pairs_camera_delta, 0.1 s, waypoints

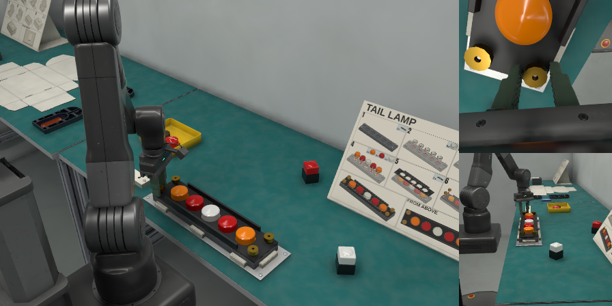R -201 101 1384, 2 83 55, -33 53 -78, 32. Base. Camera 902, -2 -83 -55

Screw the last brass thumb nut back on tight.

position x=+0 y=+0 z=+0 rotation rx=-0.3 ry=-13.5 rz=-8.8 | base forward=+0 left=+0 turn_left=+0.0
